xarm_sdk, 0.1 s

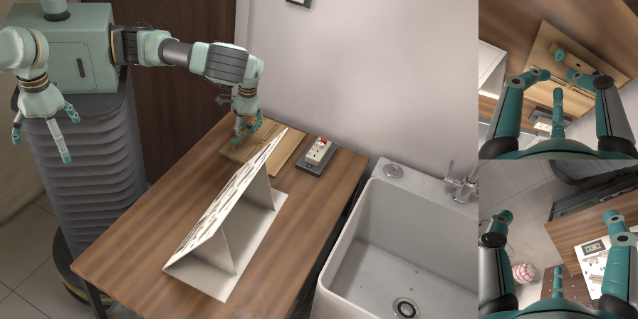R 383 22 1176, 0 0 -100, 0 100 0, 142, tips 0 -82 147, 71 41 147, -71 41 147. L 108 536 942, 1 0 -100, -92 -38 -1, 30, tips 0 23 147, 20 -11 147, -20 -12 146. Base. Camera 1175 326 1853, -71 13 -70, 13 99 6
right.set_servo_cartesian([382.6, 21.9, 1175.6, -180.0, -0.2, 179.9])
right.set_gripper_position(850)
right.move_thumb(0.0, -81.8, 146.7)
right.move_index(70.7, 40.8, 146.7)
right.move_middle(-70.7, 40.8, 146.7)
left.set_servo_cartesian([107.7, 536.0, 941.7, -179.4, 0.0, -67.7])
left.set_gripper_position(180)
left.move_thumb(0.0, 23.3, 146.9)
left.move_index(19.8, -11.4, 146.6)
left.move_middle(-19.8, -11.6, 146.3)
base.move(0.0, 0.0, 0.0)

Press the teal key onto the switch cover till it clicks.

right.set_servo_cartesian([382.7, 22.2, 1175.3, -180.0, -0.1, 179.9])
left.set_servo_cartesian([102.1, 511.7, 920.0, -179.9, -0.1, -67.7])
left.set_gripper_position(184)
left.move_thumb(0.0, 23.1, 147.1)
left.move_index(20.3, -11.9, 146.6)
left.move_middle(-20.2, -11.7, 146.4)
